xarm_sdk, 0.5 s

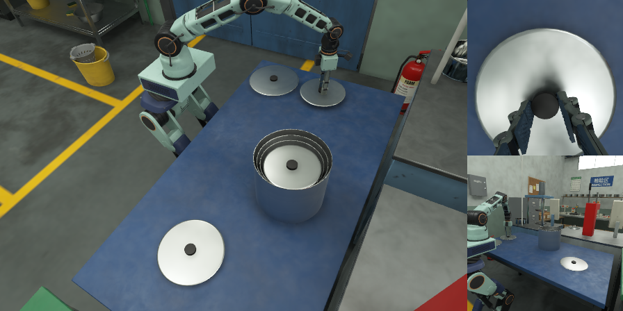R 563 328 43, 0 0 -100, 52 -85 0, 37. Base. Camera 865 -817 971, -38 51 -77, 86 51 -9
arm.set_servo_cartesian([563.1, 328.2, 43.3, -179.9, -0.3, 31.3])
arm.set_gripper_position(225)
base.move(0.0, 0.0, 0.0)

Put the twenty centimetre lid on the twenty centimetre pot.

arm.set_servo_cartesian([563.7, 328.0, 58.6, -179.9, -0.3, 31.3])
arm.set_gripper_position(172)
